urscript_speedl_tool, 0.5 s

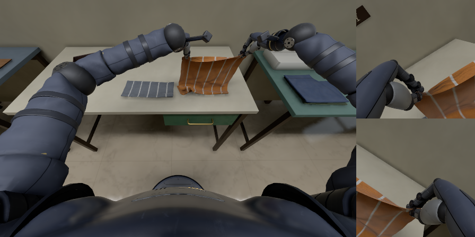R 314 318 573, -20 92 32, -10 -35 93, 0, tips 14 43 124, 26 47 125, 6 51 126, -10 43 56, -22 42 51. L 43 317 568, 18 92 33, -5 35 -94, 0, tips 13 -38 124, 23 -48 125, 7 -50 126, -10 -43 56, -22 -42 51. Base. Head 0 57. Camera 1402, 0 84 54, 100 0 0

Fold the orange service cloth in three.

speedl(in_tool([-0.017, -0.145, 0.146, -0.25, -0.10, -0.04]), a=5) # right
rq_move(255) # right
set_thumb([0.000, 0.000, 0.000]) # right
set_index([0.000, 0.000, 0.000]) # right
set_middle([0.000, 0.000, 0.000]) # right
set_ring([0.000, 0.000, 0.000]) # right
set_little([0.000, 0.000, 0.000]) # right
speedl(in_tool([-0.016, 0.150, 0.145, 0.26, -0.09, 0.05]), a=5) # left
rq_move(255) # left
set_thumb([0.000, 0.000, 0.000]) # left
set_index([0.000, 0.000, 0.000]) # left
set_middle([0.000, 0.000, 0.000]) # left
set_ring([0.000, 0.000, 0.000]) # left
set_little([0.000, 0.000, 0.000]) # left
set_base([0.000, 0.000, 0.000])
set_head([0.00, 0.00])
